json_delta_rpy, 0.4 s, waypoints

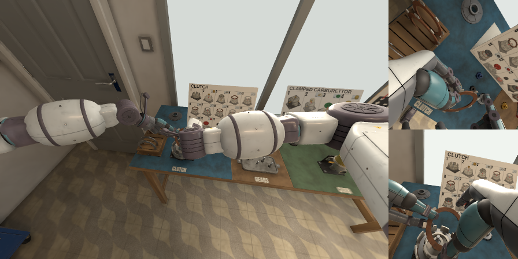R 610 91 158, 29 31 -91, 93 -31 19, 81, tips 21 -11 152, 21 126 154, 8 54 93. L 629 153 152, 1 -91 -41, -44 -37 82, 0, tips 24 -48 153, 35 -64 154, 6 -66 155. Base. Head 6 46. Camera 184 9 646, 69 8 -72, 11 -99 0

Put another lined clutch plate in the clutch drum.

{"right": {"position": {"x": 1.0, "y": 1.0, "z": -4.6}, "rotation": {"roll": 1.3, "pitch": -2.6, "yaw": -0.3}, "thumb": {"thumb_x": -0.1, "thumb_y": -0.1, "thumb_z": -0.1}, "index": {"index_x": 0.0, "index_y": 0.3, "index_z": 0.0}, "middle": {"middle_x": 0.0, "middle_y": 0.2, "middle_z": -0.1}}, "left": {"position": {"x": 0.4, "y": 0.7, "z": 0.7}, "rotation": {"roll": 0.0, "pitch": -0.3, "yaw": -0.4}, "thumb": {"thumb_x": 3.7, "thumb_y": -32.0, "thumb_z": -14.6}, "index": {"index_x": -6.2, "index_y": 15.0, "index_z": -6.5}, "middle": {"middle_x": 0.4, "middle_y": 11.8, "middle_z": -6.1}}, "base": {"forward": -0.2, "left": -0.5, "turn_left": 0.0}, "head": {"pan": -0.1, "tilt": 0.0}}
